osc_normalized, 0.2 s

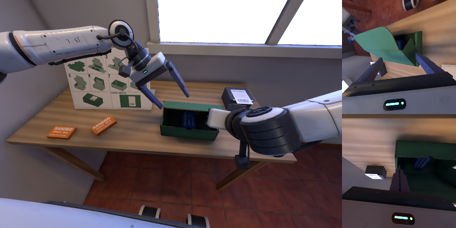R 461 -122 916, 72 1 -69, 5 100 7, 2. L 501 55 948, 1 -57 -82, -2 82 -57, 119. Base. Head 8 47. Camera 149 11 1245, 68 10 -73, 14 -99 0

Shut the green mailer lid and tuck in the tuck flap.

[-0.002, 0.001, -0.002, 0.002, 0.004, -0.001, 1.00, 0.000, -0.033, -0.131, 0.000, 0.000, 0.000, -0.87, 0.000, 0.000, 0.000, 0.000, 0.000]
